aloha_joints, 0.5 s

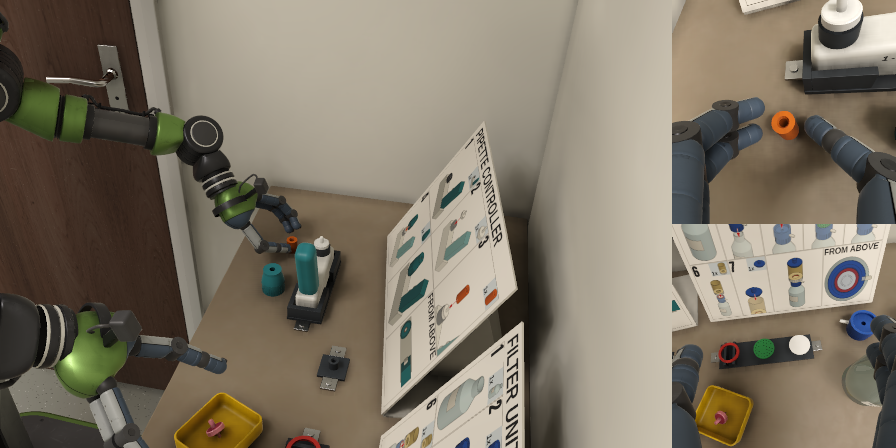R joints 13 -10 112 53 -72 55, 557 -221 245, 76 0 -65, 0 -100 0, 126, tips 0 -75 146, 12 74 147, -12 74 147. L joints 31 -11 81 51 -61 16, 480 342 37, 72 22 -66, 4 -96 -28, 32, tips 0 25 145, 12 -23 146, -12 -24 146. Torso joints 790. Base. Camera 809 -611 828, -19 77 -60, 97 25 1
[0.533, -0.194, 1.415, 0.887, -1.059, 0.276, 0.25, 0.000, 0.025, 0.145, 0.012, -0.023, 0.146, -0.012, -0.024, 0.146, 0.228, -0.177, 1.956, 0.925, -1.253, 0.953, 1.00, 0.000, -0.075, 0.146, 0.012, 0.074, 0.147, -0.012, 0.074, 0.147, 0.790, 0.000, 0.000, 0.000]

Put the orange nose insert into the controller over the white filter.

[0.527, -0.161, 1.349, 0.902, -1.033, 0.251, 0.24, 0.000, 0.023, 0.146, 0.012, -0.022, 0.146, -0.012, -0.023, 0.146, 0.228, -0.178, 1.957, 0.925, -1.253, 0.953, 1.00, 0.000, -0.075, 0.146, 0.012, 0.074, 0.147, -0.012, 0.074, 0.147, 0.790, 0.000, 0.000, 0.000]
